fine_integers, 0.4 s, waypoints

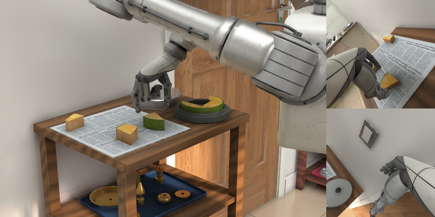R 585 -381 329, 0 0 -100, 100 0 0, 104, tips 9 -10 133, 25 112 135, 7 113 135, -11 113 131. L 506 -55 67, 0 -1 -100, -65 -76 1, 42, tips 12 -10 134, 16 -91 135, 7 -47 80, -11 -43 71. Camera -114 1210 546, 40 -86 -33, -91 -42 -1
58462,-38103,32947,-22184,-22201,11,10370,876,-995,13308,2491,11224,13492,654,11269,13534,-1140,11308,13135,50566,-5547,6686,29397,-10852,93,4205,1200,-1043,13403,1612,-9052,13539,716,-4685,7962,-1080,-4317,7109

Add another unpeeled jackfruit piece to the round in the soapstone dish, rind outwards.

58478,-38071,32961,-22189,-22214,10,10370,877,-993,13308,2491,11221,13493,655,11266,13535,-1140,11305,13136,50589,-5484,6274,29554,-10542,5,4203,1224,-1094,13406,1613,-8961,13539,716,-4751,7926,-1085,-4374,7034
